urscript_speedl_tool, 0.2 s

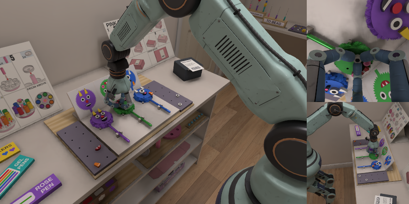R -113 553 662, 0 100 -1, -78 1 62, 11, tips 0 -14 131, 12 7 132, -12 6 132. Base. Camera 606, 3 62 78, 100 -4 0

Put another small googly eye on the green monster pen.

speedl(in_tool([0.000, 0.000, 0.000, 0.00, 0.00, 0.00]), a=5)
rq_move(255)
set_thumb([0.000, -0.005, -0.001])
set_index([0.009, 0.006, 0.004])
set_middle([-0.006, 0.004, 0.005])
set_base([0.000, 0.000, 0.00])
